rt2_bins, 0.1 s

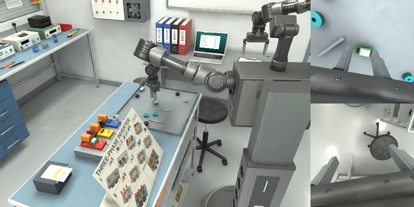R 457 -3 347, 0 0 -100, 0 100 0, 110. L 368 604 61, -2 0 -100, 88 47 -1, 40. Base. Camera -999 424 928, 83 10 -55, 10 -99 -3

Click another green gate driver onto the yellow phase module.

0 128 128 128 128 128 128 0 130 127 128 128 128 128 162 128 128 128
